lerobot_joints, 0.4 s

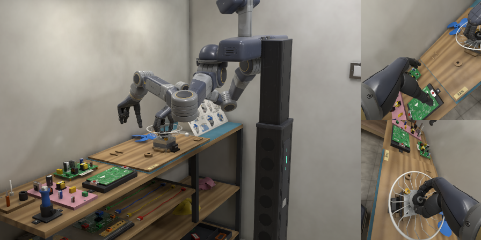R joints 24 44 -74 98 43 -70 2, 435 48 927, -1 0 -100, 52 85 -1, 35, tips 15 23 124, 24 72 125, 6 74 125, -10 40 64, -21 40 58. L joints 96 77 -84 118 76 -64 9, 409 334 1040, 0 -1 -100, -98 22 0, 96, tips 15 12 123, 24 -106 124, 6 -106 125, -10 -40 66, -21 -39 59. Torso joints 636. Base. Camera -680 1646 1476, 52 -82 -24, -85 -53 -2
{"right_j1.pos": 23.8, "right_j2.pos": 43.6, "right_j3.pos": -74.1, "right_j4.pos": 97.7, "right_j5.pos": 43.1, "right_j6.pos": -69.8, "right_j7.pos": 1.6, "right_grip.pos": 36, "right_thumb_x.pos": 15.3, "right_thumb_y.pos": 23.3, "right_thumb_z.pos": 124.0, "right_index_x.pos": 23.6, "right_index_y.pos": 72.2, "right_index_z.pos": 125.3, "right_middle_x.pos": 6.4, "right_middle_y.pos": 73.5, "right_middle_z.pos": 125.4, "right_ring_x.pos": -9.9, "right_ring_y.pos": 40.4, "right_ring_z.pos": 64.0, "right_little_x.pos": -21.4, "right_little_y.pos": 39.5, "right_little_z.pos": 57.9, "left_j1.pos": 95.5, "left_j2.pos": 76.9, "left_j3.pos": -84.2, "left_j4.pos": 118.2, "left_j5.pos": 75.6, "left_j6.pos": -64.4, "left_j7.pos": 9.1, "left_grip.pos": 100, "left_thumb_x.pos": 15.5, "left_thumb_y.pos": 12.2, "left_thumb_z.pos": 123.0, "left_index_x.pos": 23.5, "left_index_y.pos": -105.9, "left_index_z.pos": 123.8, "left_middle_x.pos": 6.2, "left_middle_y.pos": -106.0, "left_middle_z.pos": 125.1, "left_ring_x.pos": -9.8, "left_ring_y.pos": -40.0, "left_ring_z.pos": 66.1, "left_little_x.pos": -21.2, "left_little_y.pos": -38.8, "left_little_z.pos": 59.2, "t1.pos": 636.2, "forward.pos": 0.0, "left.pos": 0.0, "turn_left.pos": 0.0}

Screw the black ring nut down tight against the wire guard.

{"right_j1.pos": 7.5, "right_j2.pos": 36.6, "right_j3.pos": -68.4, "right_j4.pos": 100.5, "right_j5.pos": 5.1, "right_j6.pos": -91.1, "right_j7.pos": 54.6, "right_grip.pos": 20, "right_thumb_x.pos": 17.4, "right_thumb_y.pos": 43.3, "right_thumb_z.pos": 119.1, "right_index_x.pos": 22.6, "right_index_y.pos": 60.2, "right_index_z.pos": 123.3, "right_middle_x.pos": 5.4, "right_middle_y.pos": 60.5, "right_middle_z.pos": 121.3, "right_ring_x.pos": -9.7, "right_ring_y.pos": 40.4, "right_ring_z.pos": 59.3, "right_little_x.pos": -20.8, "right_little_y.pos": 39.6, "right_little_z.pos": 54.3, "left_j1.pos": 95.4, "left_j2.pos": 76.9, "left_j3.pos": -84.2, "left_j4.pos": 118.1, "left_j5.pos": 75.5, "left_j6.pos": -64.4, "left_j7.pos": 9.2, "left_grip.pos": 100, "left_thumb_x.pos": 15.5, "left_thumb_y.pos": 12.1, "left_thumb_z.pos": 123.0, "left_index_x.pos": 23.5, "left_index_y.pos": -105.9, "left_index_z.pos": 123.7, "left_middle_x.pos": 6.5, "left_middle_y.pos": -106.2, "left_middle_z.pos": 125.8, "left_ring_x.pos": -9.9, "left_ring_y.pos": -39.9, "left_ring_z.pos": 66.1, "left_little_x.pos": -20.9, "left_little_y.pos": -38.9, "left_little_z.pos": 59.2, "t1.pos": 636.3, "forward.pos": 0.1, "left.pos": 0.0, "turn_left.pos": 0.0}
